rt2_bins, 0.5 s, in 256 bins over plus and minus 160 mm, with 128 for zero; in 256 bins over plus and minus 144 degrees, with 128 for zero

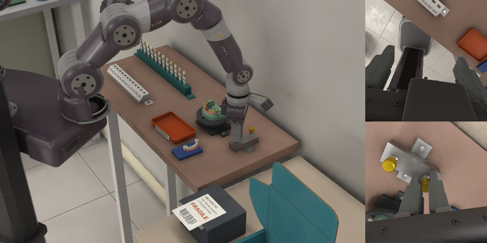R 366 -484 47, -1 1 -100, -96 -27 0, 14. L 410 -62 254, 0 0 -100, 0 -100 0, 94. Base. Camera -865 -1059 1061, 69 43 -58, 50 -86 -4

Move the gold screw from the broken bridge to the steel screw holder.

0 128 128 127 128 128 128 187 128 128 128 128 128 128 0 128 128 128
